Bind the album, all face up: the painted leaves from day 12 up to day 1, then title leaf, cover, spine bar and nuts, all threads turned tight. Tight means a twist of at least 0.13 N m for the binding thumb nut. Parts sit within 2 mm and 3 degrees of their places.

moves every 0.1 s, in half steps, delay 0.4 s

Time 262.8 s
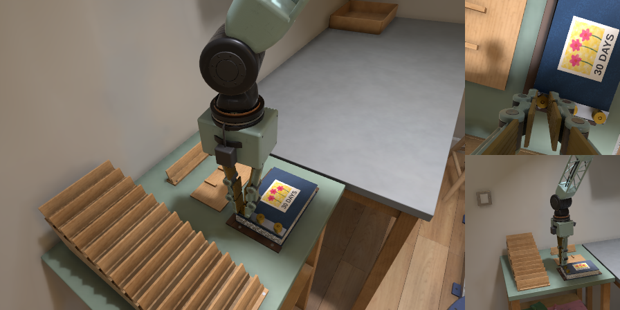C541 R498627352500600501585500448016e572452335

R500500500500580500500
R500500500499580502500
R500500500500580500500
R500500500498582499500
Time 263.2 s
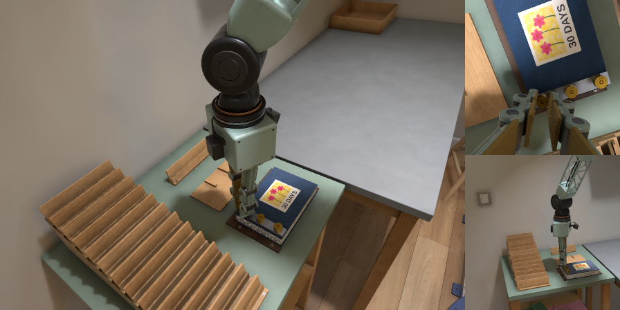C541 R498627353500600500532500405016e572452336

R500500500500580500500
R500500500500580500500
R500500500500580500500
R500500500499582502500
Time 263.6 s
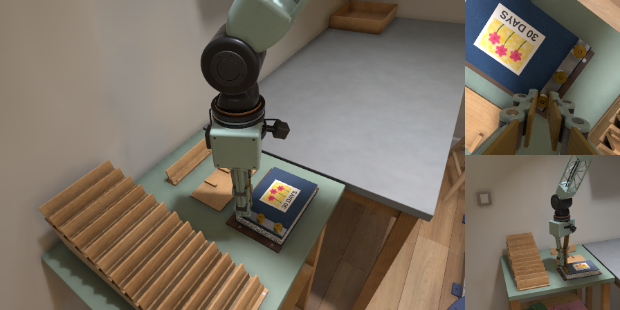C541 R498627353500600500478500402016e572452335

R500500500499582502500
R500500500500580500500
R500500500500580500500
R500500500500580500500
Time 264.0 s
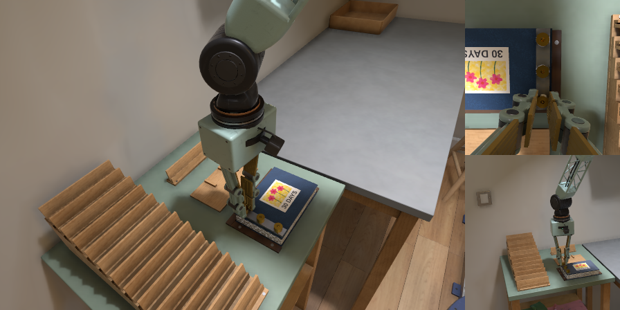C541 R498627353500600500426500433016e572452336

R500500500499580502500
R500500500499580502500
R500500500499580502500
R498500499500582500500
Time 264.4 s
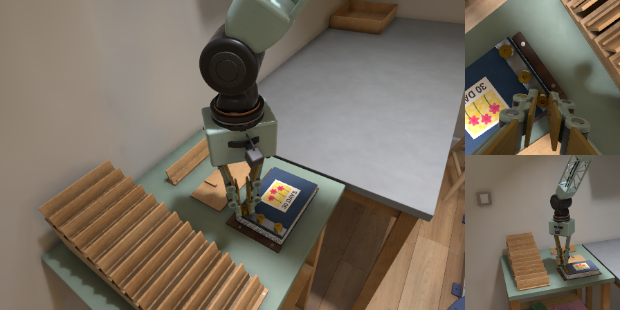C541 R498627353500600501401500488016e572452335

R498500499500582500500
R500500500500580500500
R500500500499580502500
R500502500499580502500
